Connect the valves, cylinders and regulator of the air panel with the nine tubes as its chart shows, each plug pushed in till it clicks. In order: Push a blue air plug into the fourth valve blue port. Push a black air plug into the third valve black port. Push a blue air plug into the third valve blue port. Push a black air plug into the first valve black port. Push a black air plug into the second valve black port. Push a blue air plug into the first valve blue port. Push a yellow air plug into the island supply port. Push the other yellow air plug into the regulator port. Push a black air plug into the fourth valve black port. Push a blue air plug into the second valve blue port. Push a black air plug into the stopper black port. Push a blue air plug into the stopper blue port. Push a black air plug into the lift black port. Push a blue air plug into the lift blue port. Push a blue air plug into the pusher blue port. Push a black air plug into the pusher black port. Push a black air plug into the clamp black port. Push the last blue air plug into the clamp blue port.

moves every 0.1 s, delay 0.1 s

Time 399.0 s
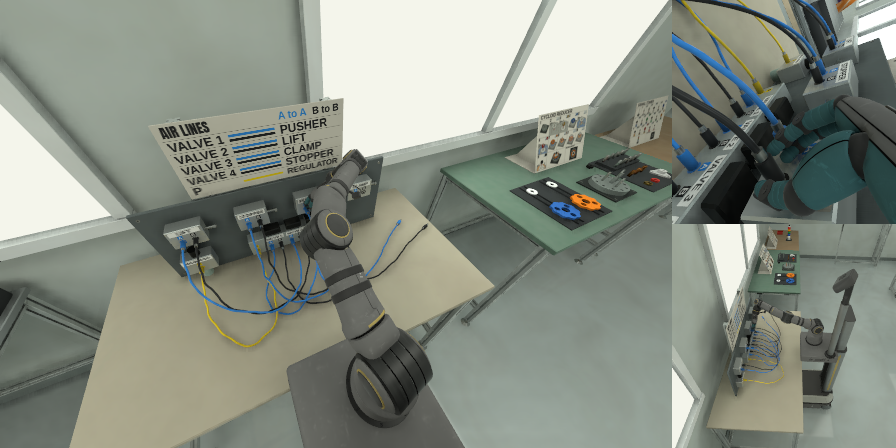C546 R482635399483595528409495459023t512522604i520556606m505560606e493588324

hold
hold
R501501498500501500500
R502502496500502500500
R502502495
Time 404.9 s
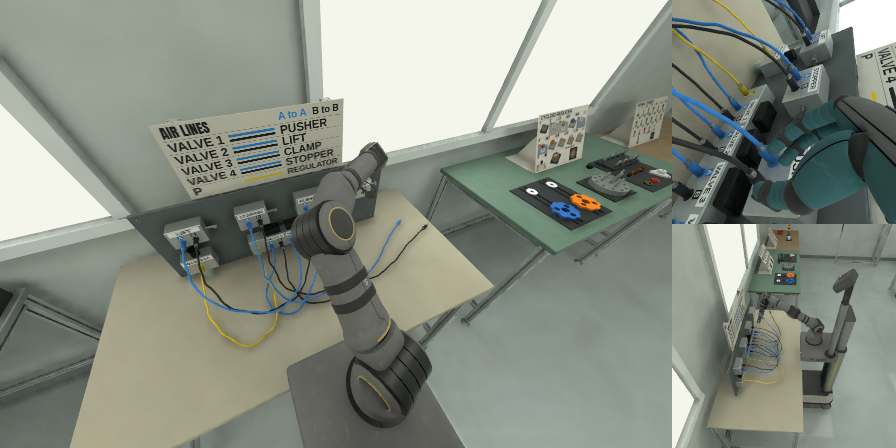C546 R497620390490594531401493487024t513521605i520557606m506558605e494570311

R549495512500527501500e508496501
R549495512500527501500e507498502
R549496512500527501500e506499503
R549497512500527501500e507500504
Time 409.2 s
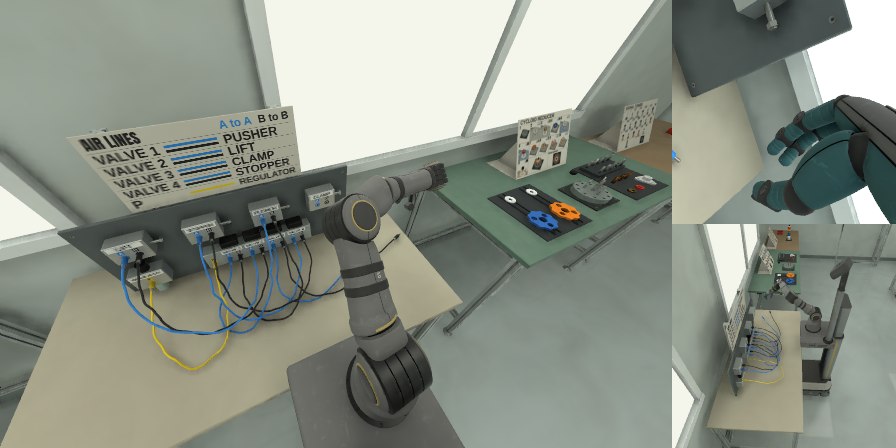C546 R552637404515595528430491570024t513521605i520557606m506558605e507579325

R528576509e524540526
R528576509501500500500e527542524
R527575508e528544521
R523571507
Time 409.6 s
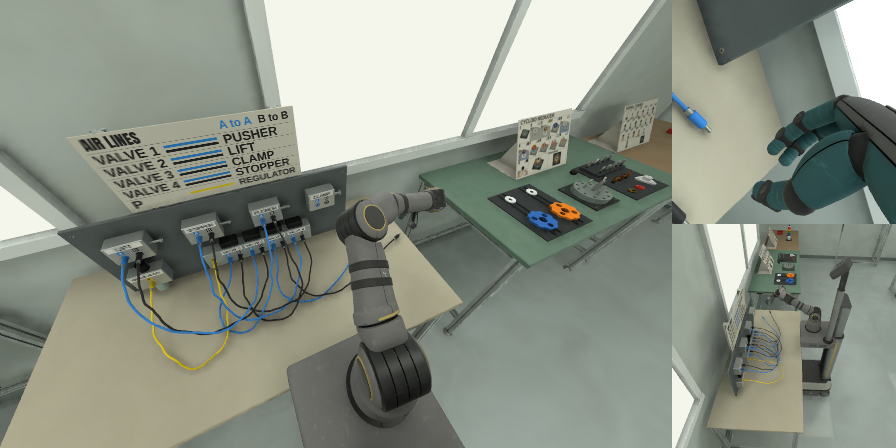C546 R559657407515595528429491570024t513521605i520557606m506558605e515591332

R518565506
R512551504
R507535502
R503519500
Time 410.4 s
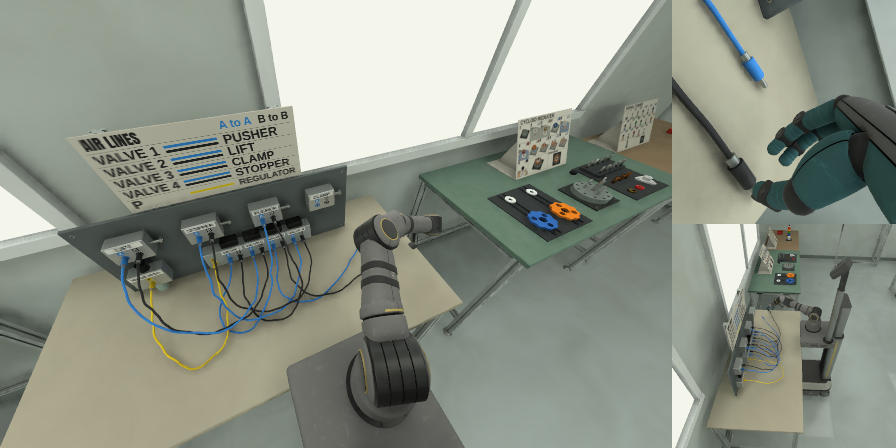C546 R565679408516594529430490570024t513521605i520557606m506558605e522603336

hold
R500500500
R499504500500501499500
R498509499
R497515499
R498519499
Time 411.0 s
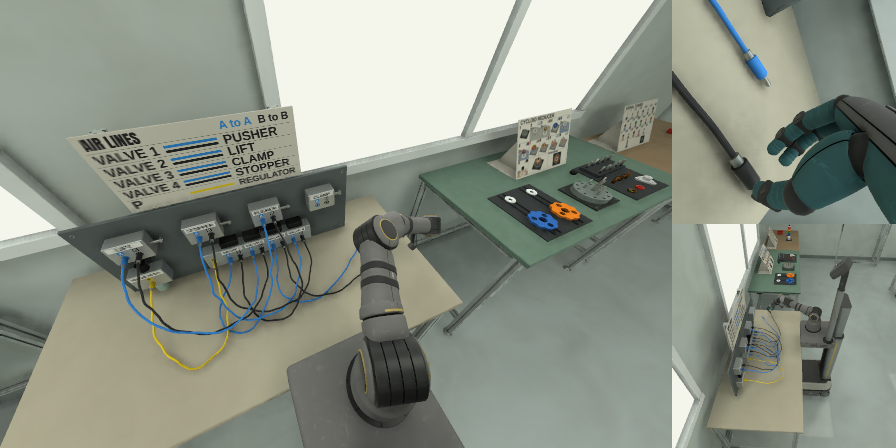C546 R565682408516594529430491571024t513521605i520557606m506558605e522604336

R498518500
R499515500
R500510500
R500505500
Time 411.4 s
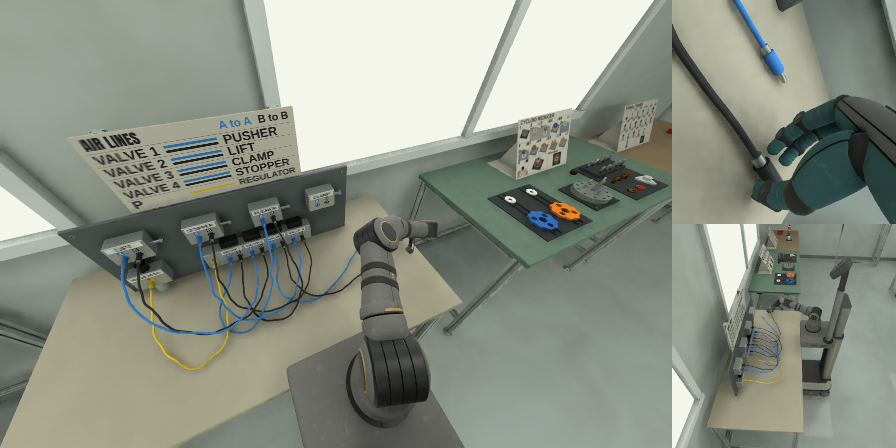C546 R564687408517594529430491571024t513521605i520557606m506558605e523606336

hold
hold
Rt500504500i500496500m500497500
Rt500506500i500494500m500495500
Ri500494500
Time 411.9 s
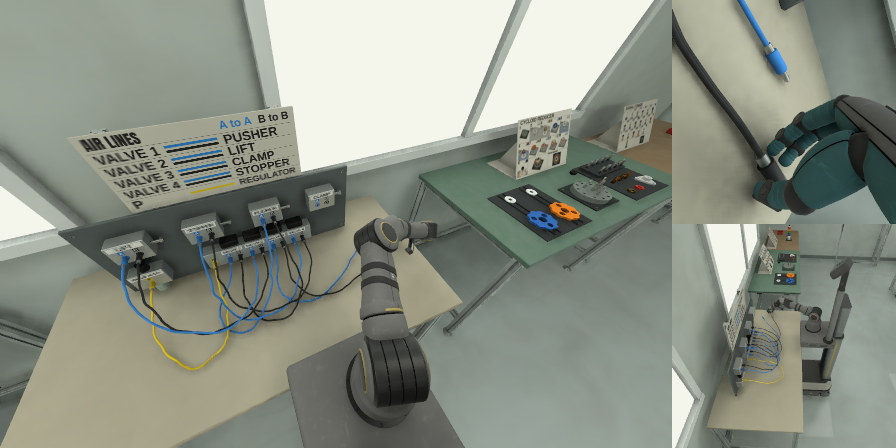C546 R564687408517594529430491571018t512524605i520554606m506555605e523606337

Rt501506500i500494500m500495500
Rt501506500i500493500m500495500
Rt501501499i500498499m500495500
Rt501505498i499495498m499498499
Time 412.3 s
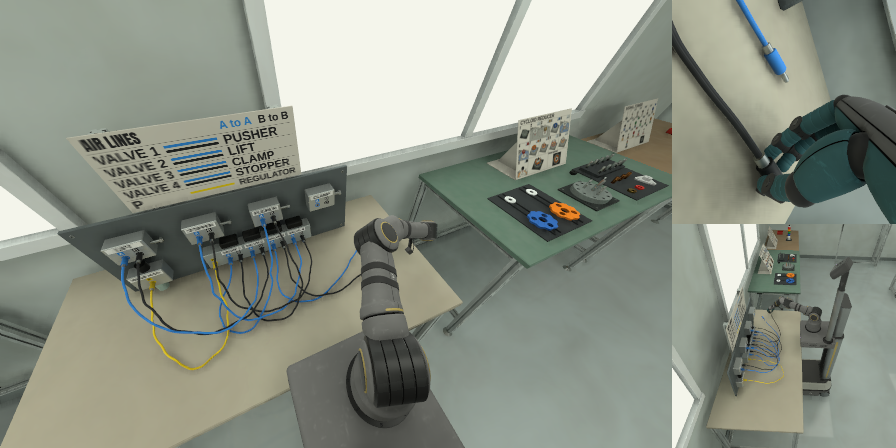C546 R564687408516594529430490571011t512527605i521550607m506551606e523606337

Rt502515495i498492497m499495497
Rt503523492i498488496m499492496
Rt503525490i497487495m500491495
hold
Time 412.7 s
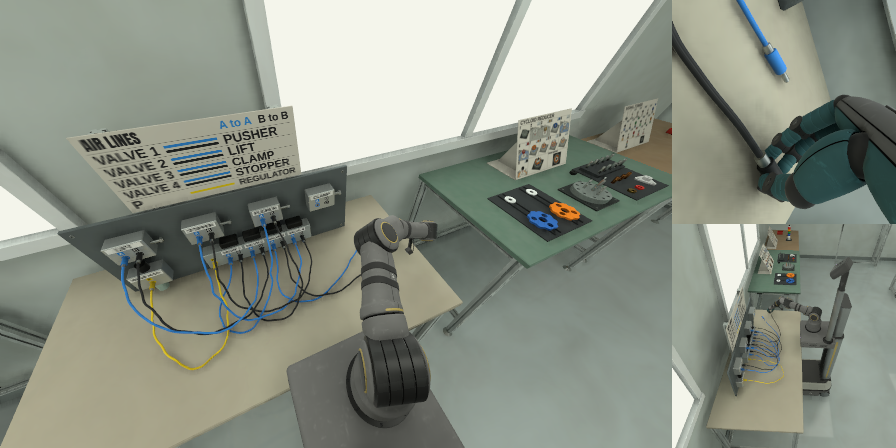C546 R564687408516594529430490571008t512529604i521550606m505550605e523607337

R500497500i497486495
R500492500500501500500m499491496
R500483497t503522491e491490498
R499475492500503499500t502516494i498490496m499494497
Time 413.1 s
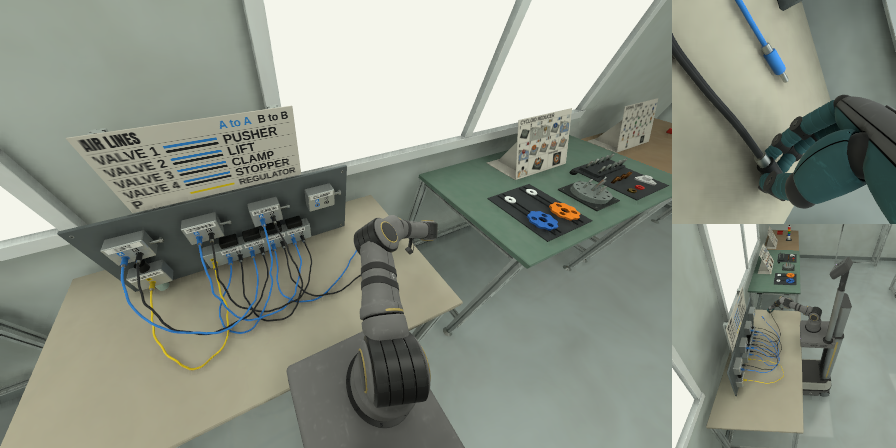C546 R564684408517594529431491571008t512529604i520550606m506550605e522605336

R496472478501507498500t503516494
R493474464501511497500
R490479448502516496500t503518493i498489496m499493497
R489483438502519495500t504520493i498488496m499492497e452461478
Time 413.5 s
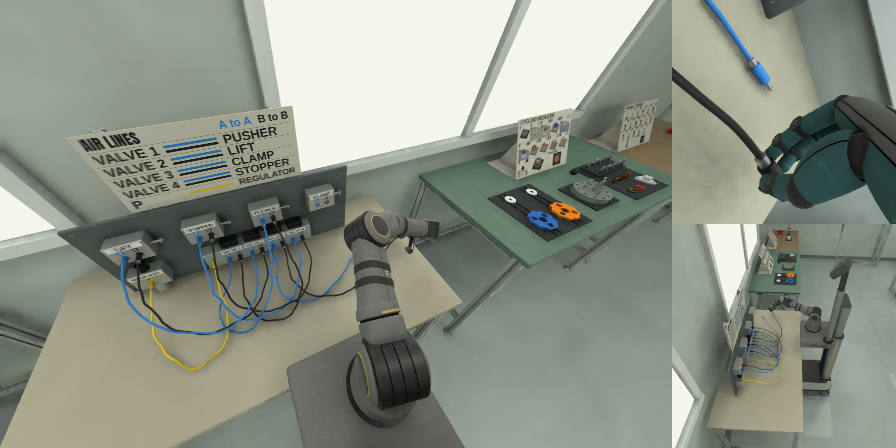C546 R563677400522593529437491577009t511529604i520550606m506550604e513596334

R488487433501521495500t504522491i498487495m499491496
R489489434501520495500t504523491m499490496
R491492445501517496500i497487495
R494494459500513496500
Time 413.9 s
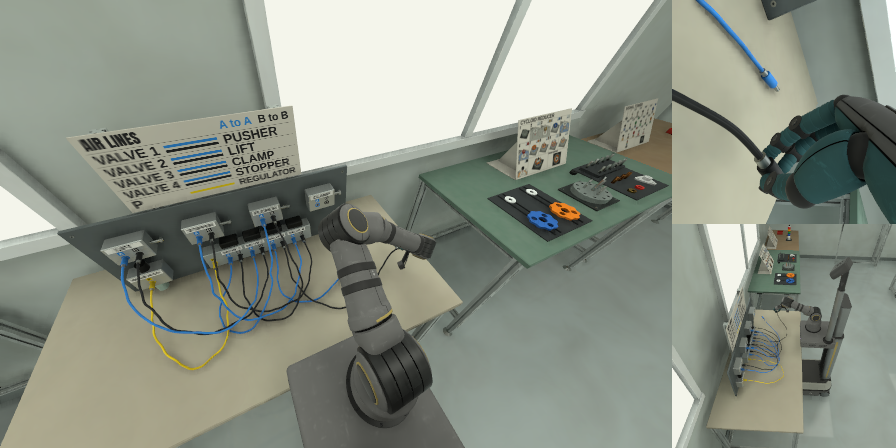C546 R560673381532591525454492588008t511529604i522549606m505550605e500585326

R496497475
Rt504519492i497488495m500491496
Rt504516494i497490496m500493497
hold
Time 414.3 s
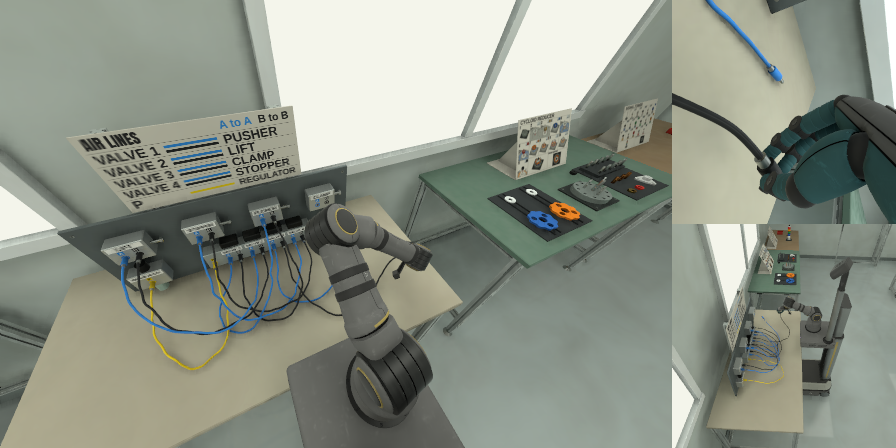C546 R559672374536591523460493591008t511529604i521549606m505550605e496583323

hold
hold
R501500501
R501500502 B499501500
R502500504 B498503500
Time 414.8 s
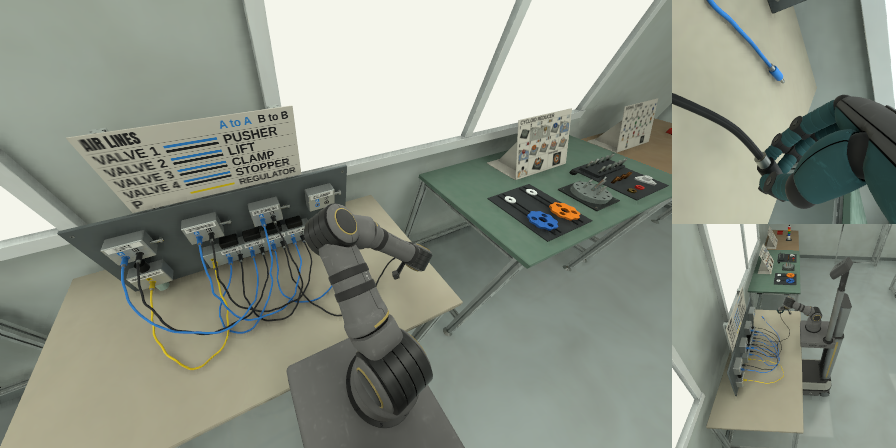C546 R559672374536591522460493591008t511529604i520550606m505550605e496583323

R503499505 B497505500
R504499507 B496506500
R505499510 B495507500
R507500512 B494508500
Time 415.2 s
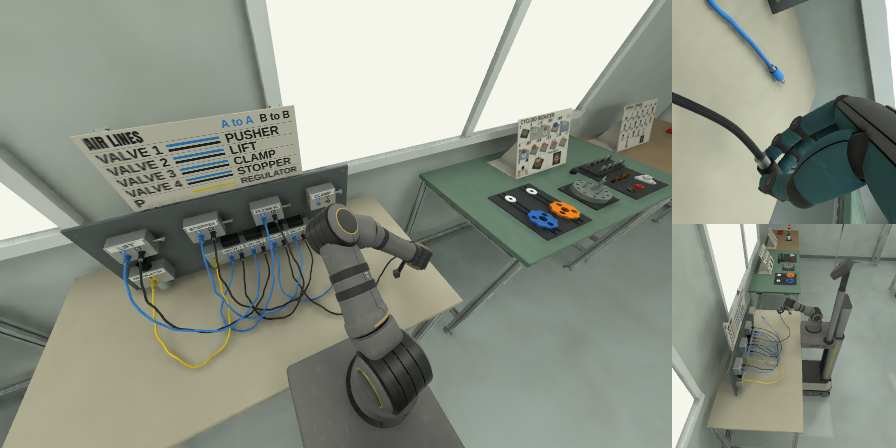C546 R560672376536591522460493591008t511529604i520550606m505550605e497584324

R508500513 B493510500
R509500515 B492511500
R509499516 B491512501
R510499517 B490512501
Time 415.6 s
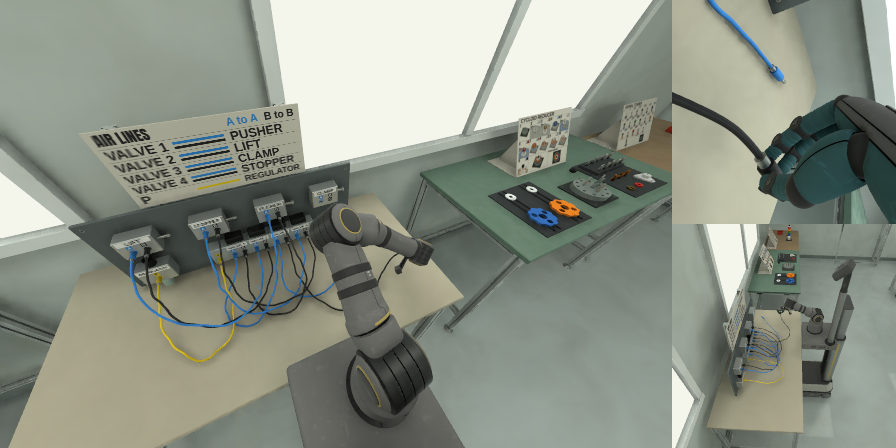C546 R563673380536591522460493591008t511529604i520550606m505550605e499585325

R511499518 B490513500
R512499519501500500500 B490514500
R512500520 B490514500
R512500520 B490514500
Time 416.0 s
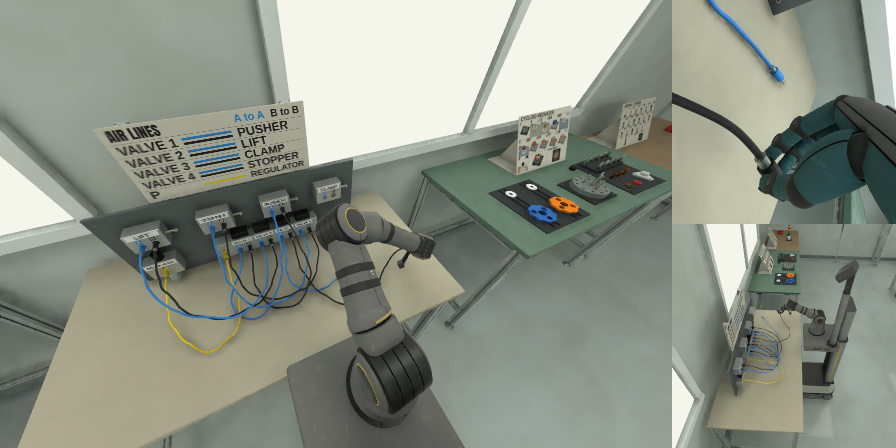C546 R566672385536591523460493591008t511529604i520550606m505550605e502587327

R512500520 B490514500
R512499520 B490515500
R511499520 B490514501
R511499519 B490514501
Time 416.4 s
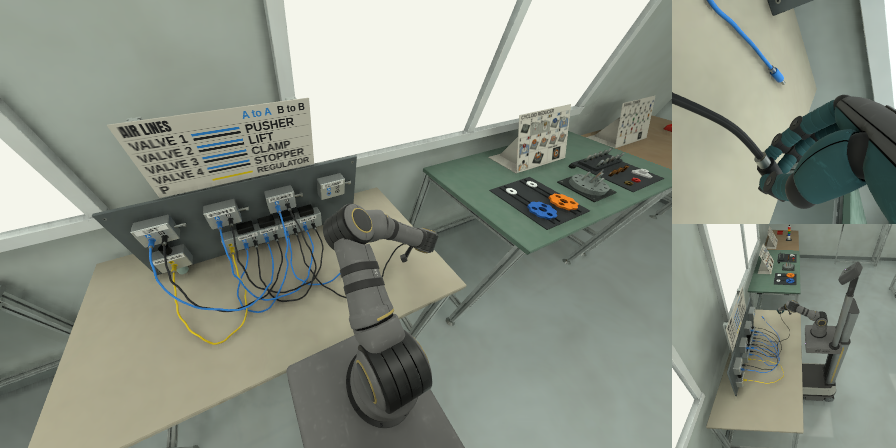C546 R569672391536591523460493591008t511529604i520550606m505550605e506589329

R511500519 B490513500
R510500518 B491512500
R509500516 B492511500
R508500515 B493510500
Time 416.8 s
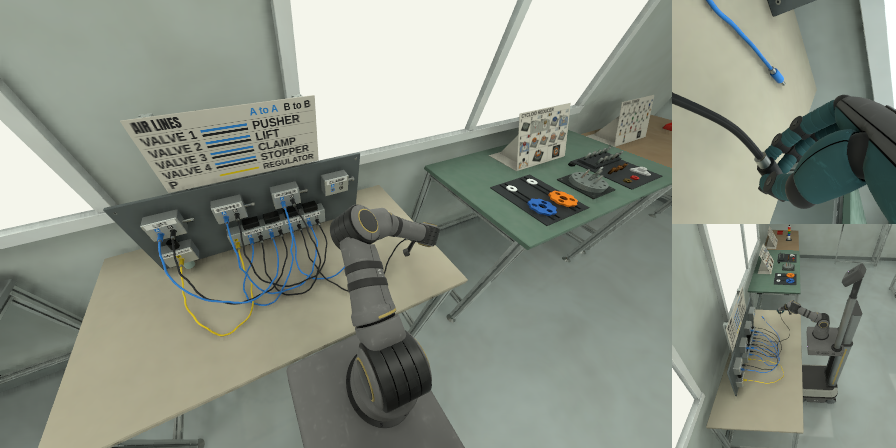C546 R573672397536591523460493591008t511529604i520550606m505550605e510592331

R507499513 B494508500
R507499511 B495507500
R506500510 B496506500
R505500508 B497505500
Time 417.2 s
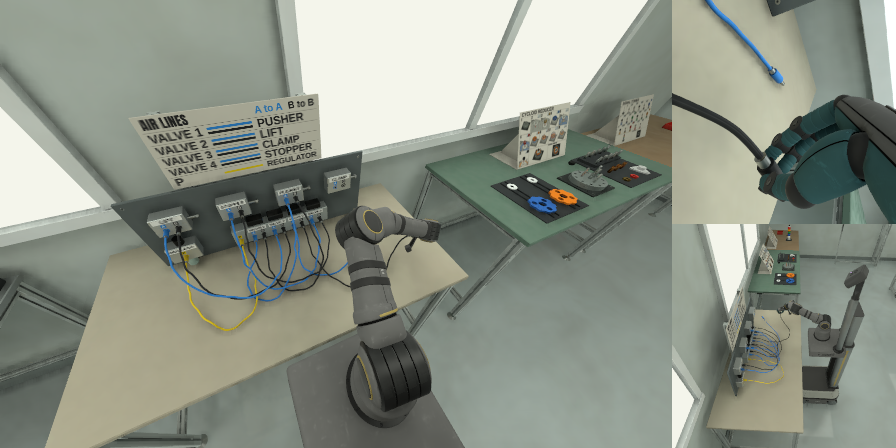C546 R575672401536591523460493591008t511529604i520550606m505550605e512593333

B498503500
hold
hold
hold
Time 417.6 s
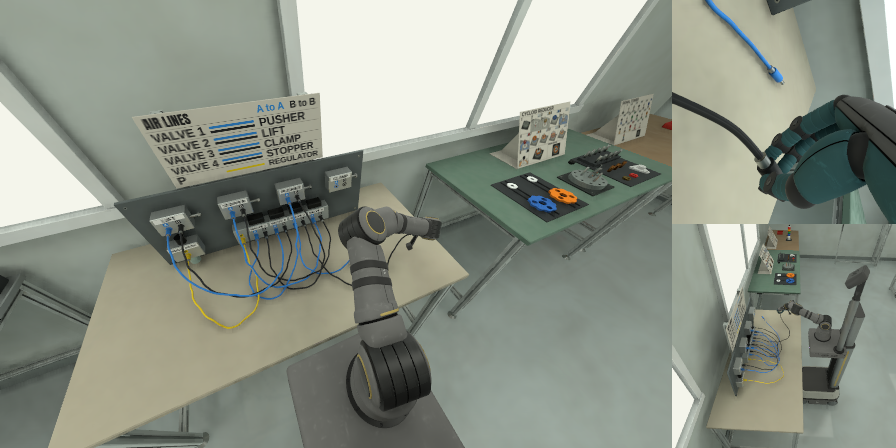C546 R576672402536591523460493591008t511529604i520550606m505550605e513594333

hold
R499499493
R498499484
R495498467
R493497451
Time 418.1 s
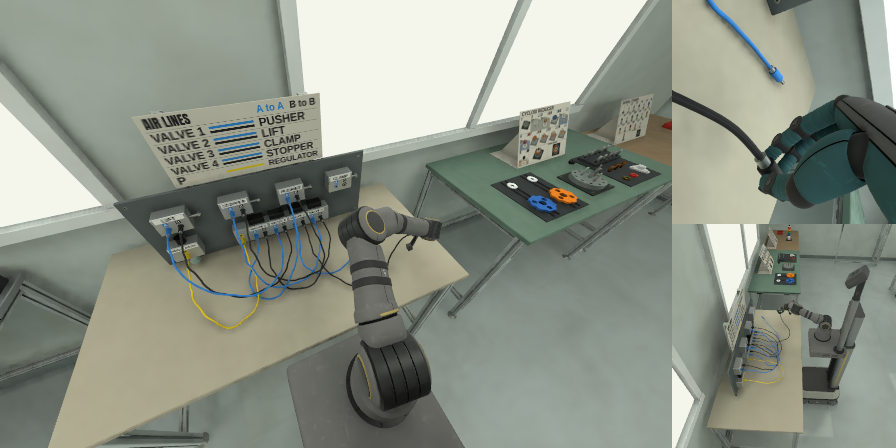C546 R576672400536591523460493591008t511529604i520550606m505550605e512592332

R491496437
R489495430t505519493i498488496m500492497
R487493434499497500500t505521492i497487495m500491496
R484489445498494500500t505523490i497486494m500490495
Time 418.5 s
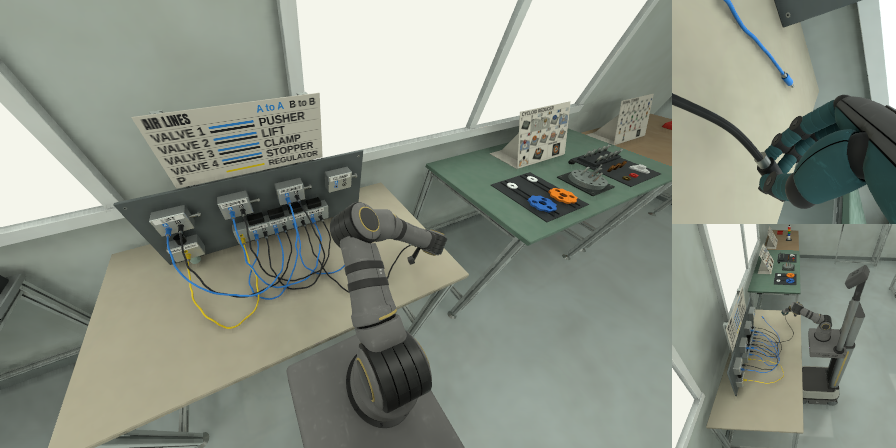C546 R573671382536590523460492591008t512529604i521550606m505550605e507585328

R481481468498488500500
R477474490497483501500m499491496e491483487
R474468508497478501500
R472464517496476500500
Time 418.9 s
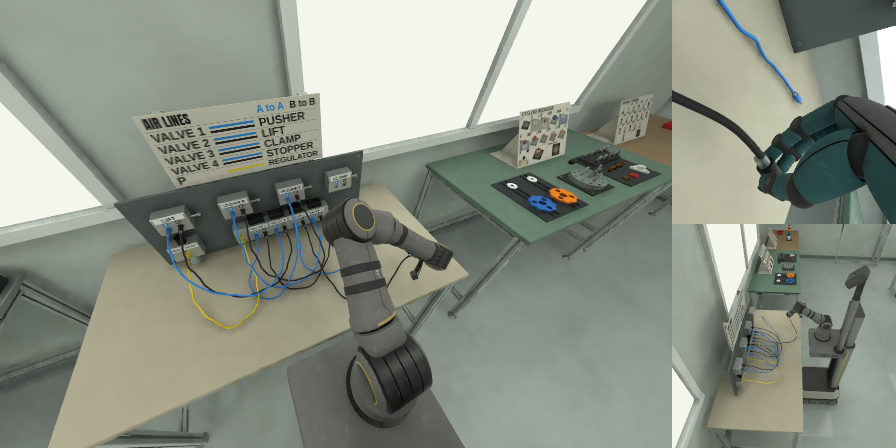C546 R567666372533591526449494586008t512529604i520549606m506550605e504580324

R471462522497475500500
R471461523497474500500t504516494i498489496m499494497
R471461524497474500500
R470463525497473500500
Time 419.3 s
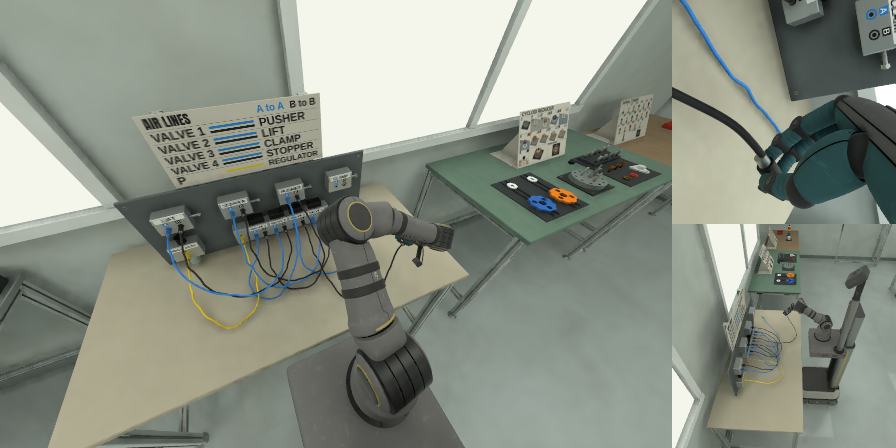C546 R558654379525592531428497570008t512529604i520549606m505550605e503575321

R469466527497474500500e502498499
R467469528497474500500t504518494e503501502
R466472529497474500500t504517494m500494498e504505505
R465474530497474500500e506506507
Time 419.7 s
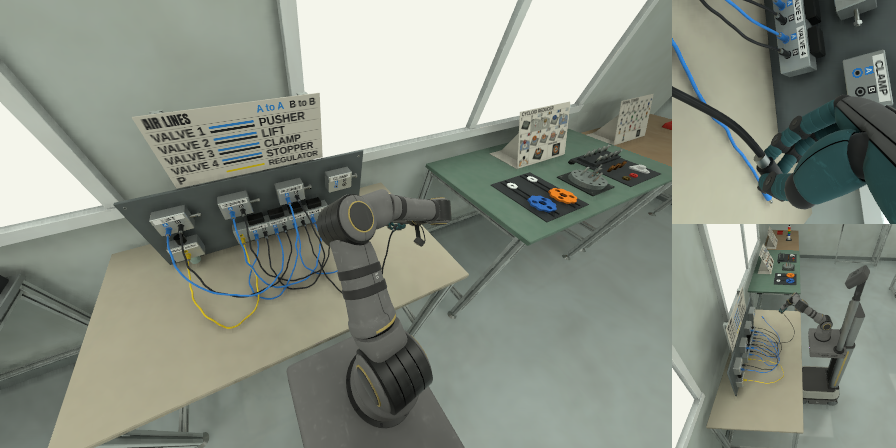C546 R547643388516593534410499544008t512528605i521550606m505550604e503575321

R465476530497474500500t504519493i497488496e508508509
R466478529498476500500t504521492i497487495m499492497e510509510
R472482524498480500500t504523490i497486494m499491496e509509509
R479487517499485500500
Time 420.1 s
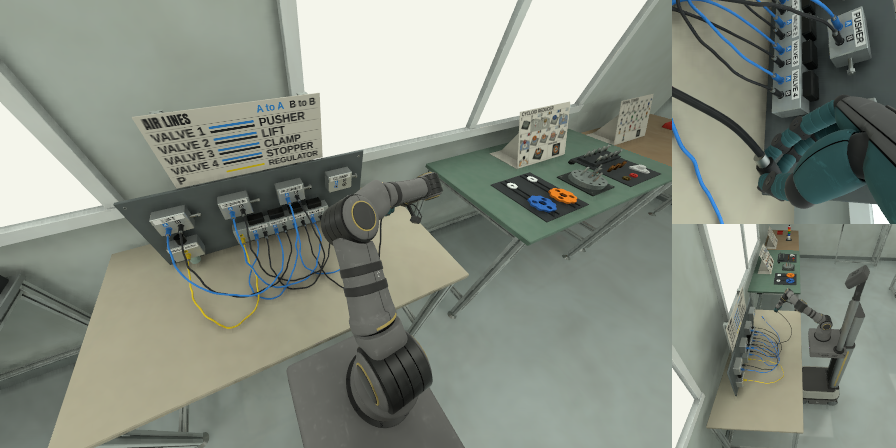C546 R538637396508594534403500522008t512529604i520550606m505550605e506577323

R487492510
R494496505
R497498502500498501500
Rt503516494i497489496m500494497
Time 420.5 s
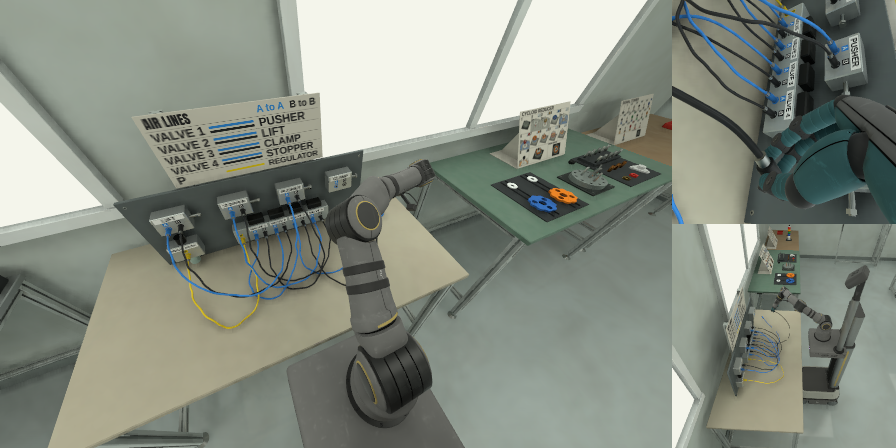C546 R533634399505594534401501513008t512529604i521549606m505550605e507578324

hold
hold
Rm500495498
hold
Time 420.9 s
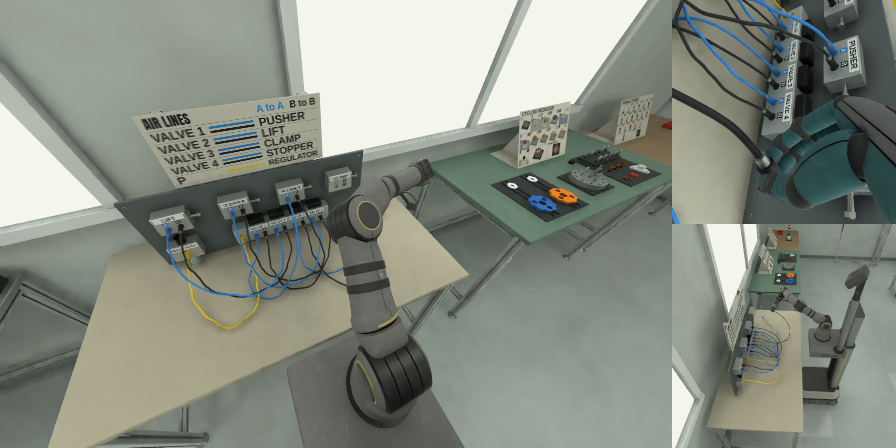C546 R533634399504594534401500512008t512528604i520550606m505550605e507579325

R500500499 B501499500
R499500497 B502498500
R497500495 B503496500
R496500493 B504494500
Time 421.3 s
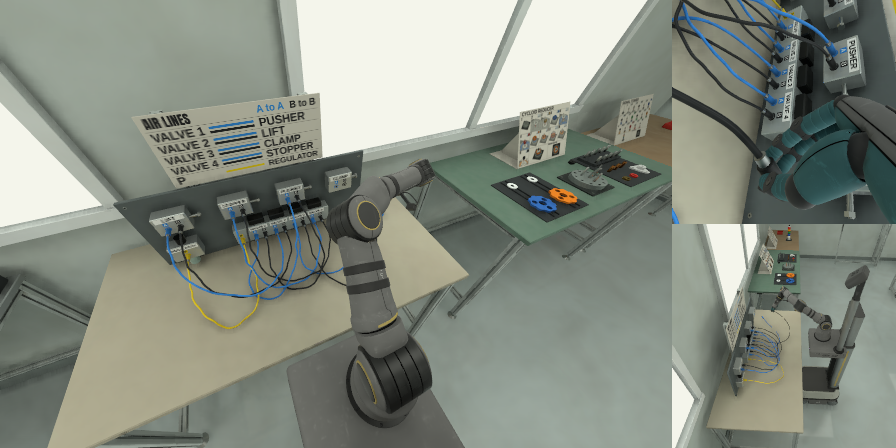C546 R533634399504594534401500512008t512529604i520550606m506550605e507578324

R495499491 B505493500
R494500489 B506492500
R492500487 B507490500
R491500485 B508489500
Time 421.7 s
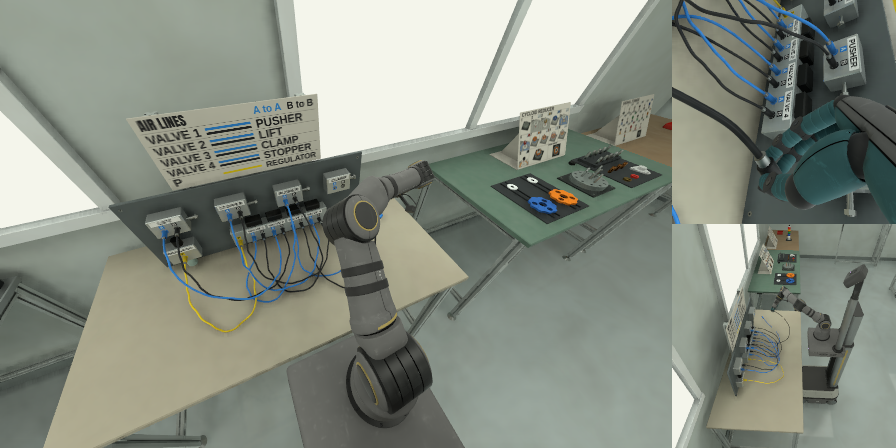C546 R531634396504594534401500512008t512529604i520550606m506550605e505576323

R491500484 B509488500
R490499482 B509488500
R489500481 B510487501
R489500480e486491485 B510486501
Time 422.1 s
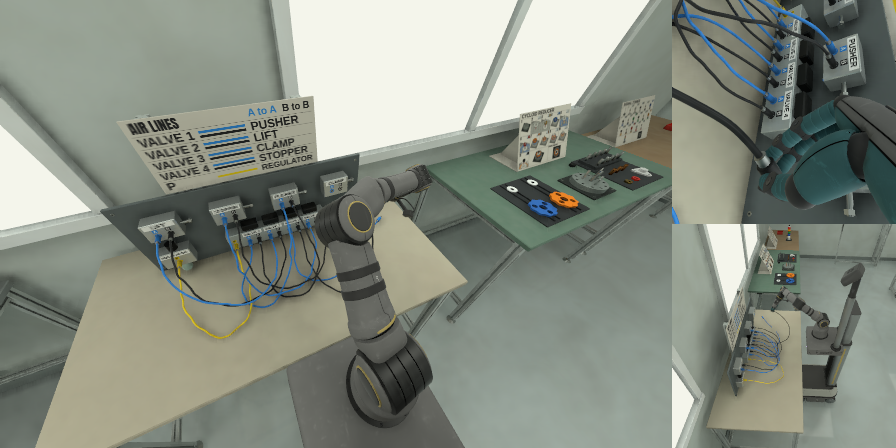C546 R528634391504594534401500512008t512529604i520550606m506550605e501573318

R488500480e486492485 B511486500
R489500480 B510486500
R488499480t503517494m499494497 B510486500
R488499479t503516495 B510486500
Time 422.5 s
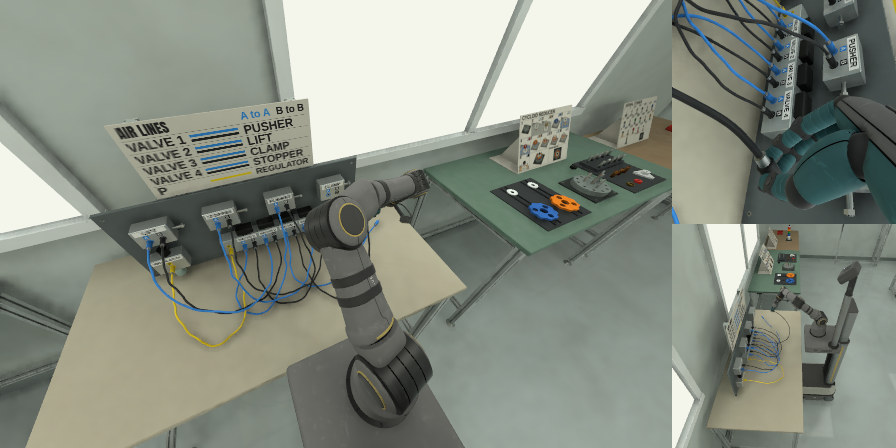C546 R525634385504594534401500512008t512529604i520550606m506550605e497570314

R489499480t503517494 B511486500
R488500481 B510487500
R489500482 B509487500
R490500482t502517494m500495498 B508489500
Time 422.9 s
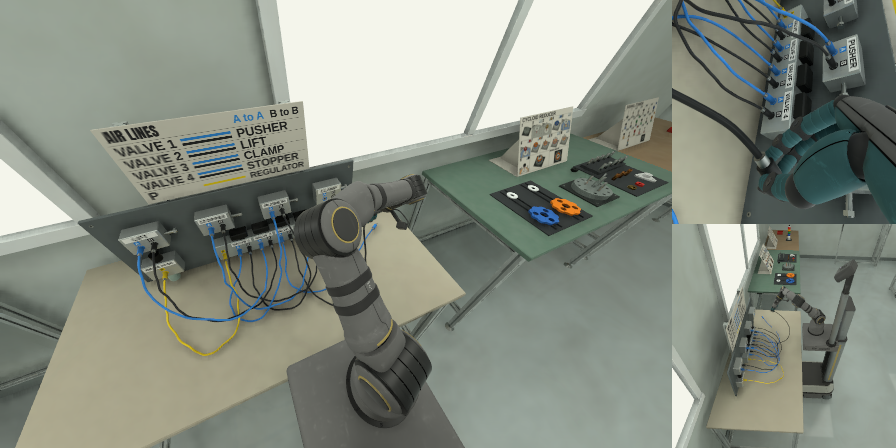C547 R521634379504594534401500512009t512528604i519550606m505549604e494567308

R491500484e491495486 B508490501
R492500486 B507491501
R493500488 B506492500
R495500490 B505493500
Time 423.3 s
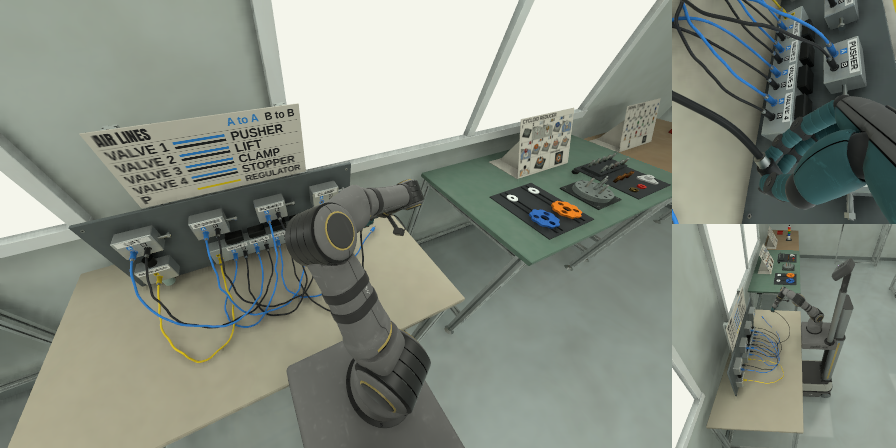C546 R519634374504594534401500512009t511528604i519550606m505550605e492565304

R495499491 B504495500
R496499494 B503496500
R498499496
hold
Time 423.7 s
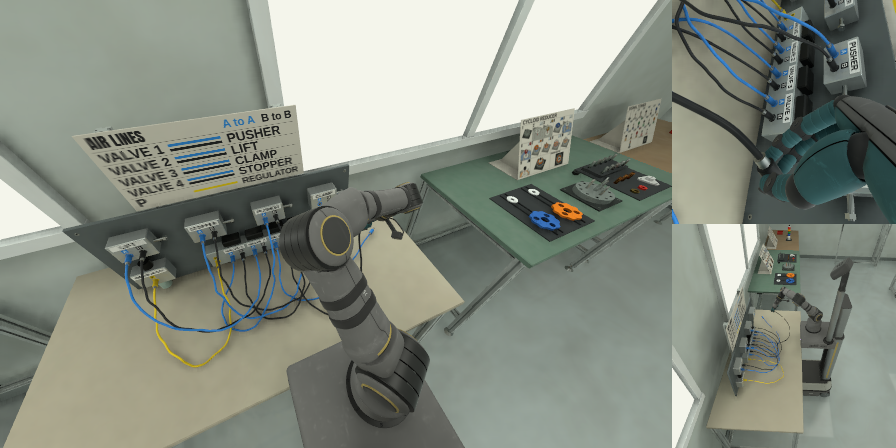C546 R517634371504594534401500512009t511528604i519550606m505550605e491564301

hold
hold
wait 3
R498499502501499499500
R496497505503497497500
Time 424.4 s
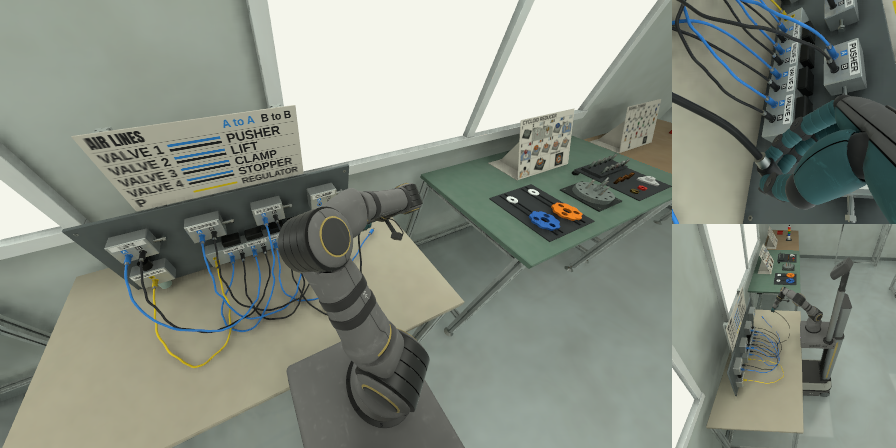C546 R517634371504594534401500512009t511528604i519550606m505550605e491564301

R490494509506493493500
R486491514509490489500
R481489517512487486500
R479488519514486485500
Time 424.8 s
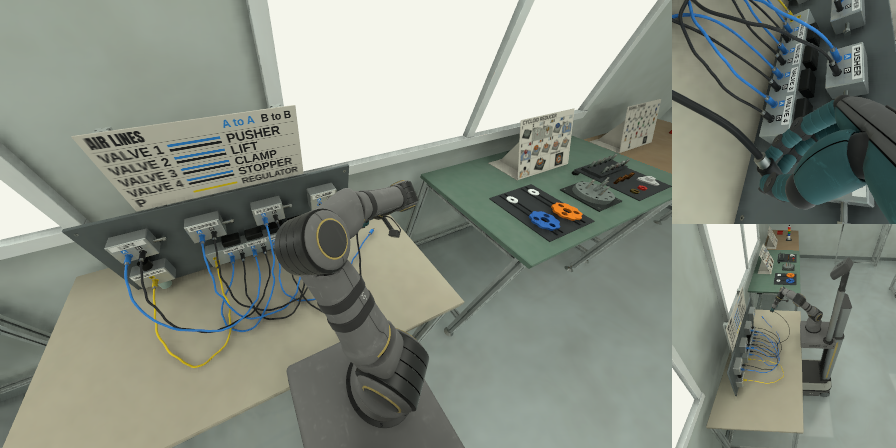C546 R514632374508591540400507505009t511528604i519550606m505550605e488565299

R477490520514485484500t504518494m500494498e483506488
R476491520515485484500e482508489
R475493520514484484500
R475494520514485484500
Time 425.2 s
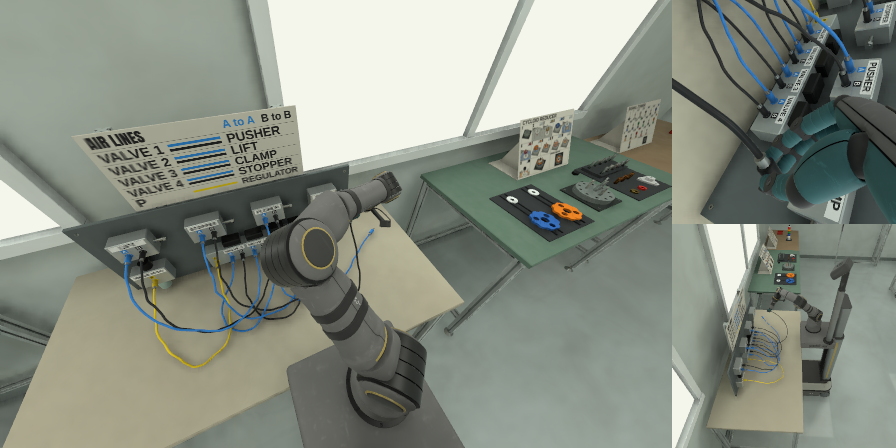C546 R508629380515582555403523492008t512529605i519550606m506550605e483567295

R476496520512485485500t503516494i499489496
R477498520508487485500t503518493i498488495m499493497
R480502520500489487500t503516494i498489496m499494497
R484507521492493488500
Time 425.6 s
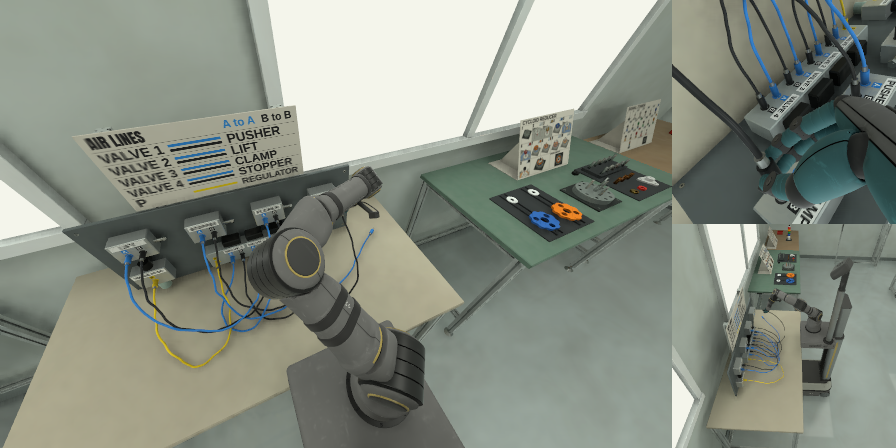C546 R500628387519572566410540481008t512529604i520550606m505550605e479570294

R488511521485496489500
R491513521481498490500t503519493i498488495e502527539
R494512517483500492500t503521492i498487495m500493497
R496510513486500494500t504523490i498486494m500492496
